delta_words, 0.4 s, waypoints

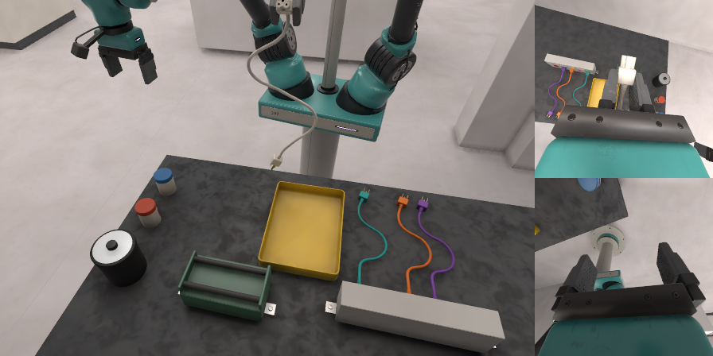R -335 384 733, 0 100 0, -93 0 37, 94. L 23 171 502, -15 53 -84, -98 0 17, 21. Camera 683, -1 72 70, 100 2 0

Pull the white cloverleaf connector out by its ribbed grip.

R right 0 L right 63 down 2 near 43 tipnear 3 ccw 2 close 21
